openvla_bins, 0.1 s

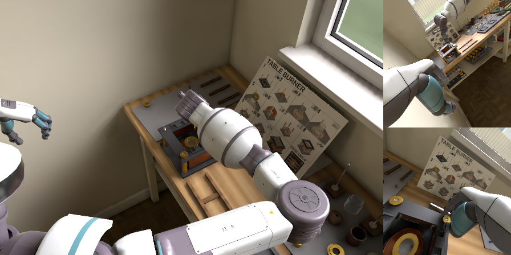R 100 35 1263, 0 66 75, 93 -27 24, 14, tips 16 41 152, 35 76 154, 8 75 154. L -519 30 1104, 1 66 75, -93 28 -23, 58, tips 21 -19 153, 30 -97 154, 6 -97 155. Base. Camera 1100, 0 -66 -75

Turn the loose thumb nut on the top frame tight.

128 128 128 128 146 149 1 129 127 128 128 128 128 128 128 128 128 128 128 128 128 128 124 128 128 128 128 128 128 128 128 128 128 128 128
